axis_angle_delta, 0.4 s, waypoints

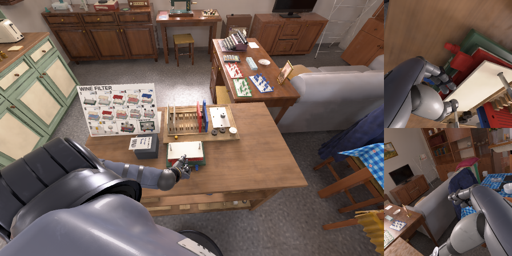R 408 -452 565, 61 63 -48, 78 -59 22, 96, tips 15 -12 123, 21 106 124, 4 106 125, -13 107 122, -28 104 102. L 395 283 88, 95 24 -21, 17 17 97, 16, tips 15 -32 125, 23 -62 126, 6 -63 126, -10 -41 65, -22 -40 58. Base. Head 35 51. Camera 113 43 783, 52 36 -78, 57 -82 0

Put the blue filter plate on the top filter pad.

right position: 0.0 0.0 0.0
left position: 2.0 0.2 3.9; rotation: -0.77 0.03 0.64 15.5; gripper: 1.6; thumb: 0.0 -0.1 0.0; index: 0.0 0.0 0.0; middle: 0.0 0.1 0.0; ring: 0.0 0.1 0.0; little: 0.1 0.1 0.1
base: 0.0 0.0 0.0
